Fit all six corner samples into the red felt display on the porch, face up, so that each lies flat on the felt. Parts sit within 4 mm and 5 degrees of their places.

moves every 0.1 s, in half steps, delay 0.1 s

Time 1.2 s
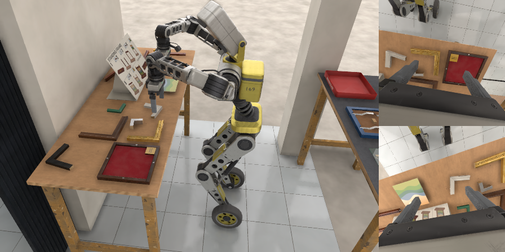C538 R467691616500600500480500402110e502648678 L465689528500600500481500402110e523641487

hold
B500500502
B500500507
B500500514
B499500522
B499500529
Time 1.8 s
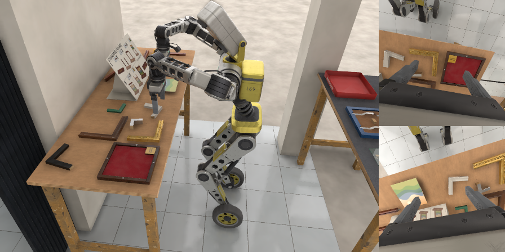C538 R466691612500600500484500401110e499648675 L468689524500600500485500401110e528641485

R500500498 L502500498 B499500536
B499500542
B499500548
B499500554
B498500559
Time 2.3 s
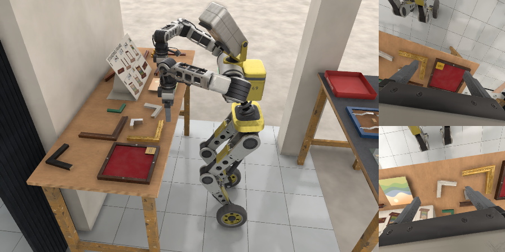C538 R466691595500600500501500400110e487648663 L482689508500600500501500400110e548641480

B498500564
L502500498 B498500569
B498500573
R500500498 B498500576
B498499578
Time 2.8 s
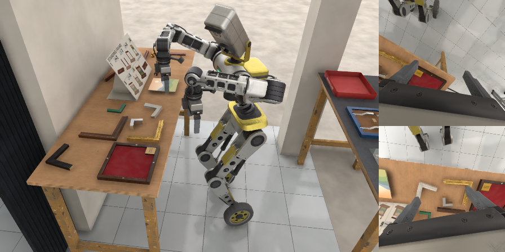C538 R471691568500600500528500404110e474648639 L511689489500600500528500404110e582641479

B498499580
B498500582
B498500583
B498500583
B498500583
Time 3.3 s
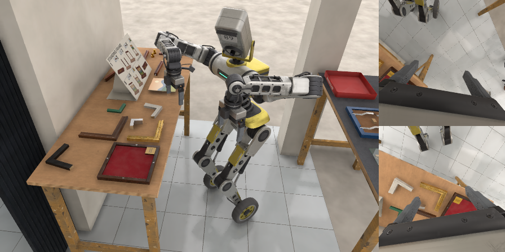C538 R487691540500600500556500417110e467648609 L548689477500600500556500417110e619641490

B498500582
B498500580
B498500577
B498500574
B499499571
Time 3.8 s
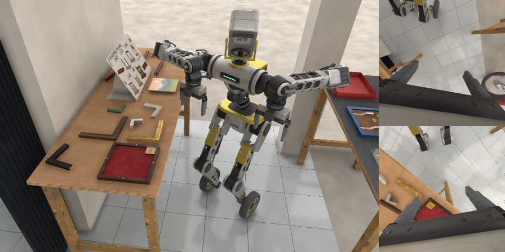C538 R509691519500600500578500438110e470648578 L586689477500600500578500438110e650641511

B499499567
B498500562
B498500557
L500500500 B499500551
R498500502 B499500545
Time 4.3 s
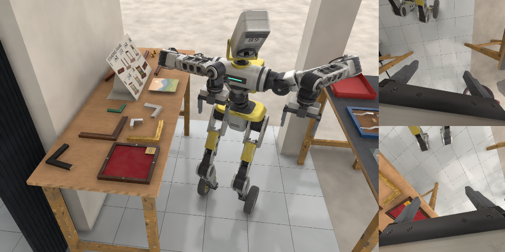C538 R529691508500600500591500458110e477648557 L614689485500600500591500458110e668641532

B499500539
B499500533
L498498500 B500500526
B500500519
B500500512
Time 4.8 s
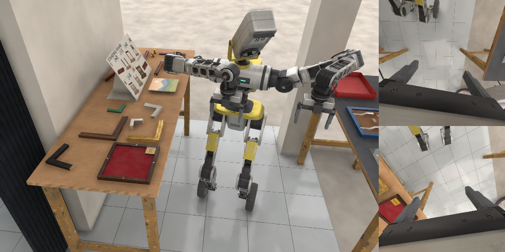C538 R540691504500600500595500468110e483648547 L627689491500600500595500468110e675641544

R498500500
B505500498
R498500500 B514500493
L498502496 B525500488
B536500483
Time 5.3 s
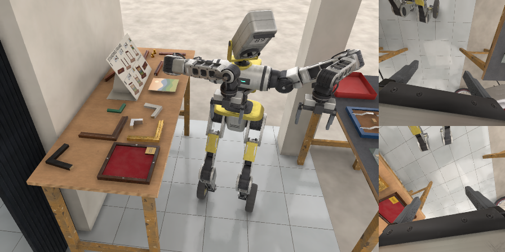C538 R537691499500600500595500467110e480648542 L624689485500600500595500467110e673641538

B545499479
B552499476
B557498473
L498500500 B562498471
B565498469
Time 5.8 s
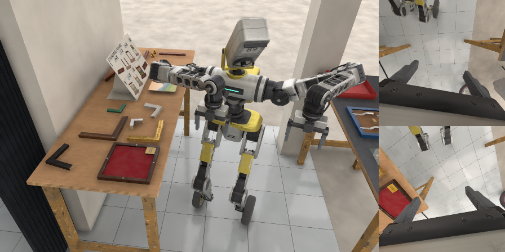C538 R517691476500600500591500458110e465648524 L602689453500600500591500459110e656641501

B567498468
B566498468
L500500500 B564498470
B561499471
B555499474
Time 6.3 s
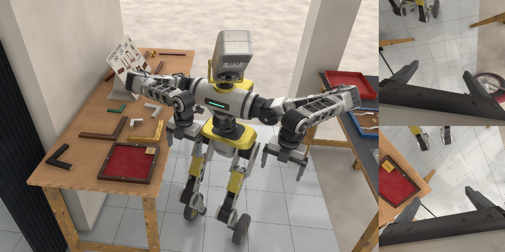C538 R490691449500600500585500448110e444648504 L571689417500600500585500448110e630640458

B548499477
B541499481
B532499485
B522500489
B511500494
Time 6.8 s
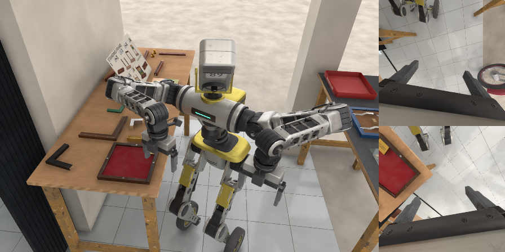C538 R472691436500600500582500442110e430648493 L552689398500600500582500442110e614641435

hold
hold
hold
hold
hold
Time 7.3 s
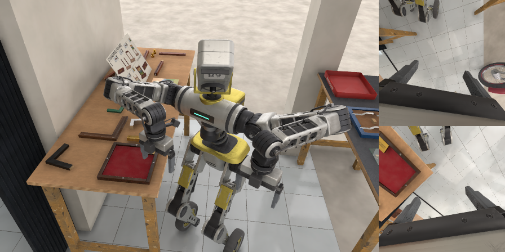C538 R472691436500600500581500442110e430648493 L551689398500600500582500442110e613641434

hold
R489504509500494500460
R475508518500486500460
R449516535500474500460
R430524549500462500479
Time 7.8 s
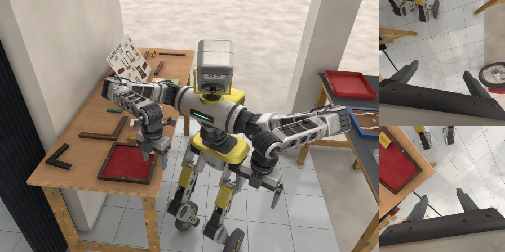C538 R466693440500600500587500451055e424650497 L551689397500600500582500442110e613641434

R416528560500456500500
R411530568502452500500e438532582
R411532572502450500500e444534590
R415532574500450500500e451538593
R416532576500450500500e461540596
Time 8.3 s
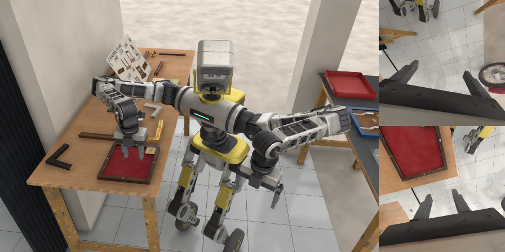C538 R442702458500600500600500495049e408660520 L551689397500600500582500442110e613641434

R418532578502450500500e471536598
R422532583502450502500
R426532587500450502500
R430532589500450500500
R434530590502450500500
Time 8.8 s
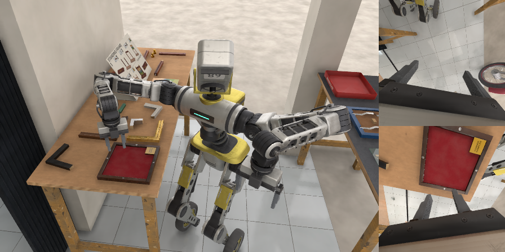C538 R421710481500600499591500541049e403671550 L551689398500600500582500442110e613641434

R437532594502450500500
R441532596502448500500
R445532598500448502500
R447532601500450502500
R451530603502450500500
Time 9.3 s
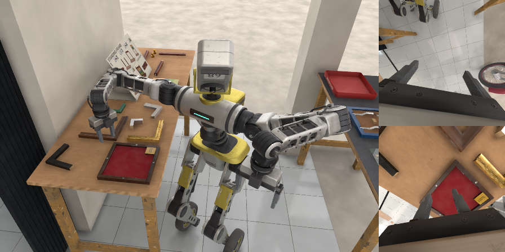C538 R405719508500600500562500578049e412680578 L551689398500600500582500442110e613641434

R455530603502450500500
R459534601500450500500e563522577 Le500500500
R463536598500452500500e562524564
R470544582500458502500
R478550563502468502500
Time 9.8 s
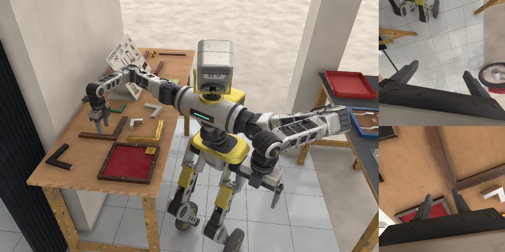C538 R394729534500600499523501597049e428685598 L551689398500600500582500442110e613641434

R488552535502482500500
R495548512
R500536502
R500520500
R500510500
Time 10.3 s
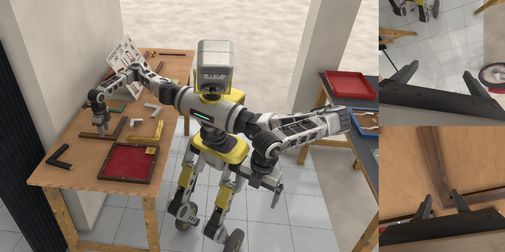C538 R393740539500600500515500599049e431684600 L551689398500600500582500442110e613641434

hold
hold
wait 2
R500506498500498500500
R500512498
R500516500
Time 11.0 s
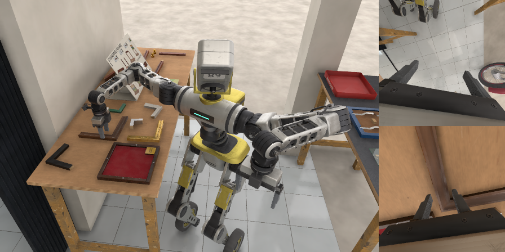C538 R393742539500600500514500599049e431684600 L551689398500600500582500442110e613641434

R500518500
R500514500
R500508500
hold
hold
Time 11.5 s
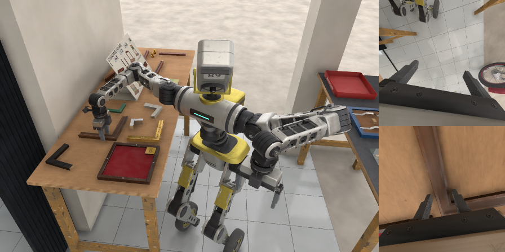C538 R393745539500600500514500599049e431684600 L551689398500600500582500442110e613641434

hold
R500500500500500502479
hold
hold
hold
R500500500500500500493
R500500500500500500504
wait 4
R500486500
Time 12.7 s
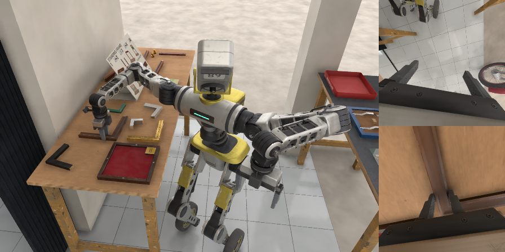C538 R393745539499600500514500599033e431684600 L551689398500600500582500442110e613641434

R500470500500502500500
R503446490500514500500e496506498
R510432477500532500500e483508485
R518444447500554500500
R526466420500570498500
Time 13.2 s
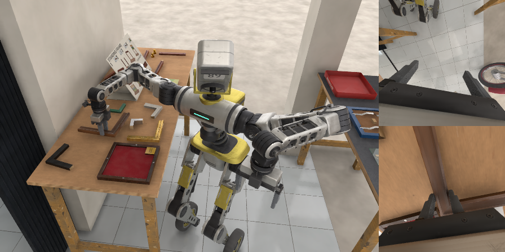C538 R394733535499600500532501595033e428685597 L551689398500600500582500442110e613641434

R531486408500578498500
R533494406500580500500
R533498404500582500500
R533500404500582500500
R531502406500580500500
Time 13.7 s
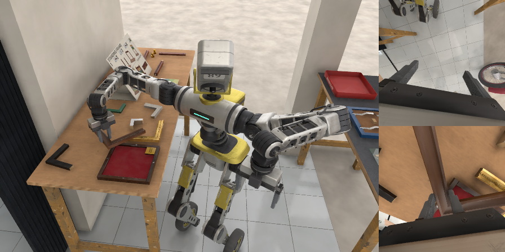C538 R403730510500600501587500548033e412681578 L551689398500600500582500442110e613641434

R531502408498576500500
R528508418498568500500e469486422
R523516433500556500500e479486432
R513528457500532500500
R508534478
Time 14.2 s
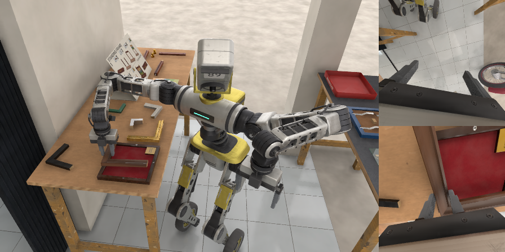C538 R410733488500600501599501489033e404678559 L551689398500600500582500442110e613641434

R503528492
R500518498
R500510500
hold
hold
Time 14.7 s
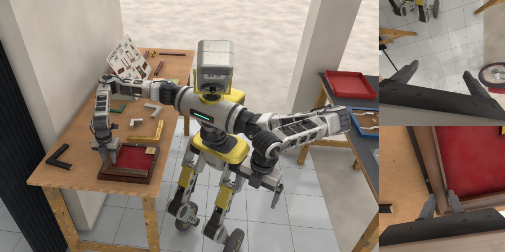C538 R411739486500600501599500488033e404679557 L551689397500600500582500442110e613641434

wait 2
R500502500
R498506502498500498500
R498510502
R500512500
R500512498
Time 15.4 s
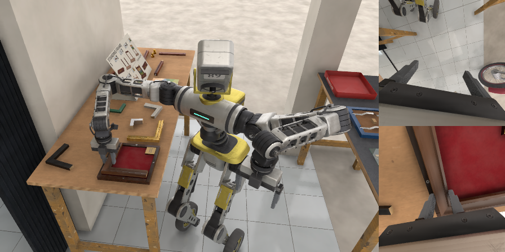C538 R410740487501600500599499488033e404680558 L551689398500600500582500442110e613641434

R498508498
R498506498
hold
hold
hold
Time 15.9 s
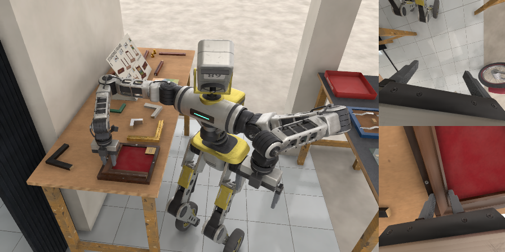C538 R410742486501600500599499488033e404680558 L551689398500600500582500442110e613641434

R498500500500500502510
R498500500500500500508
R500500500500500500500
hold
hold
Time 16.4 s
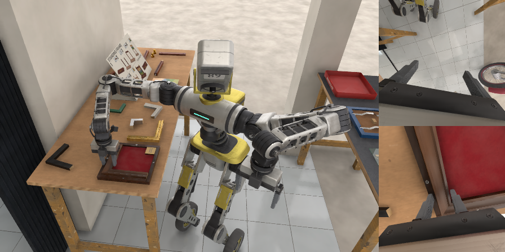C538 R410742486500600500599500488041e404680558 L551689398500600500582500442110e613641434

hold
R500486500
R496472500500496500500
R472460502500476500500
R442456504500452500500
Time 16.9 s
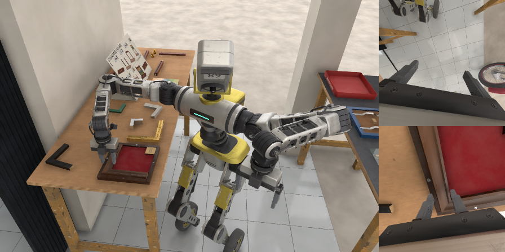C538 R408737486500600500600500495041e404679558 L551689398500600500582500442110e613641434

R412470504500432500500
R393488505500422500500
R385498504500416500500
R385500506500416502500e494494472
R387502506500418502500e494490468
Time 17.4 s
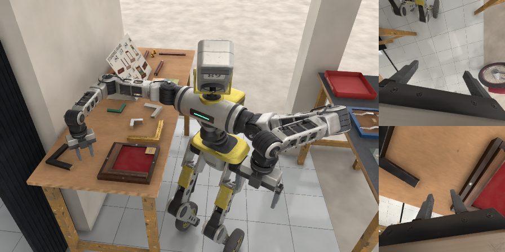C538 R379732487501600500578499562041e403679555 L551689398500600500582500442110e613641434

R389502504500420502500e493498457
R402510503500432502500e495504456
R418520504500448502500
R446530502500470502500
R474538500
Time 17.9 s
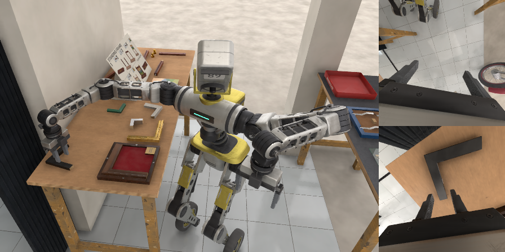C538 R356736489501600500535500594041e402679544 L551689398500600500582500442110e613641434

R490534499
R496522500
R500510500500500502500
hold
hold
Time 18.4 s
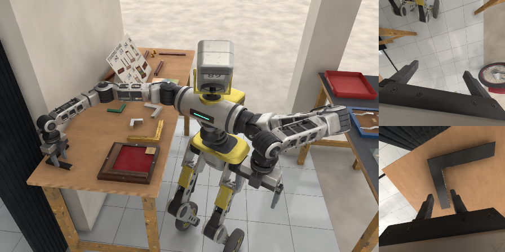C538 R355741489500600500534500594041e402681543 L551689398500600500582500442110e613641434

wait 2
R500506500
R500512500
R500518500502500500500
R500518500
R500514500
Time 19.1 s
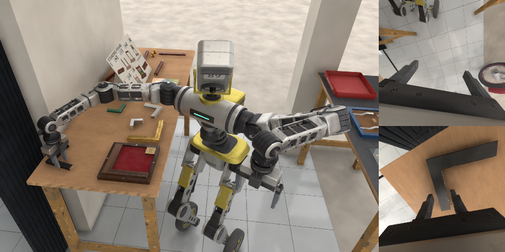C538 R355744489500600501534499594041e402683543 L551689398500600500582500442110e613641434

R500508500
R500504500
hold
hold
R500500500500500500479
hold
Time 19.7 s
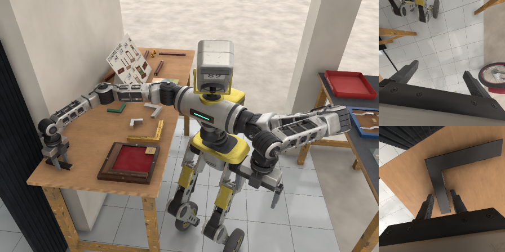C538 R355746489500600501534499594041e402683543 L551689398500600500582500442110e613641434

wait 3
R500500500500500500494
hold
hold
R500484500
R502464500
R520440499500498500500
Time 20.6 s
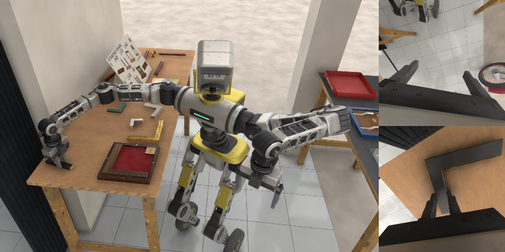C538 R355743489500600501534499594025e402682543 L551689398500600500582500442110e613641434

R544428499500496500500
R582444498500494500500e505480548
R615472496500492498500e508484555
R629492497500490498500
R631500495500490498500
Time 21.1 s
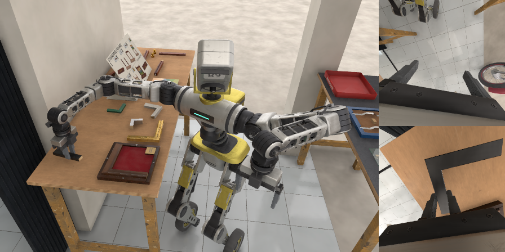C538 R375730488499600500529500596025e403678556 L551689398500600500582500442110e613641434

R631500495500490498500
R633500495502490498500
R633500495502492498500
R633502495500492498500
R631502495500490498500
